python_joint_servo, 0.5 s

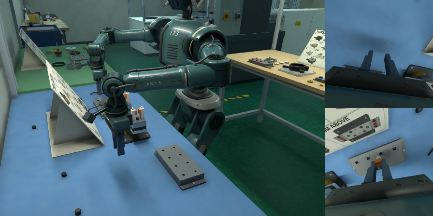R joints 85 38 -91 105 -95 87 -104, 438 -133 94, 0 0 -100, -13 -99 0, 15. L joints 91 63 -96 81 91 -86 19, 497 425 109, 0 1 -100, 2 -100 -1, 32. Torso joints 423. Base. Camera 660 1094 556, -38 -82 -42, -91 42 1
right.servo_j([1.487, 0.659, -1.584, 1.841, -1.651, 1.526, -1.823])
right.gripper.move(0.015)
left.servo_j([1.592, 1.107, -1.670, 1.421, 1.587, -1.494, 0.335])
left.gripper.move(0.032)
torso.move(0.423)
base.move(0.000, 0.000, 0.000)

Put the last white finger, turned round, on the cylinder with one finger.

right.servo_j([1.522, 0.523, -1.525, 1.823, -1.600, 1.597, -1.011])
right.gripper.move(0.000)
